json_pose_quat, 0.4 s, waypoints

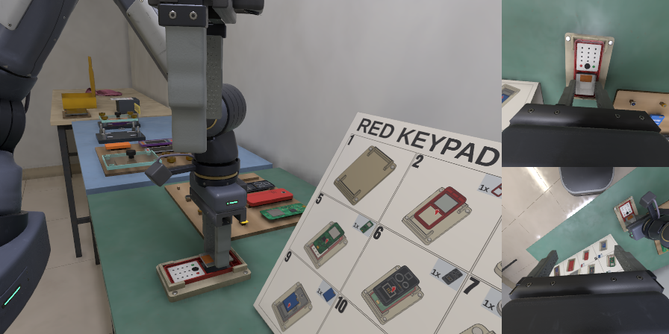R 443 -43 287, 0 0 -100, 0 100 0, 110. L 434 162 38, 0 0 -100, -47 88 0, 36. Base. Camera 481 -317 336, 1 95 -31, 100 0 3
{"right": {"position": [0.443, -0.043, 0.287], "rotation": [0.001, 0.000, -1.000, 0.000], "gripper": 0.110}, "left": {"position": [0.434, 0.162, 0.038], "rotation": [0.001, 0.241, -0.970, 0.000], "gripper": 0.036}, "base": [0.000, 0.000, 0.000]}

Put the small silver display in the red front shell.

{"right": {"position": [0.443, -0.044, 0.287]}, "left": {"position": [0.435, 0.164, 0.035], "gripper": 0.034}}
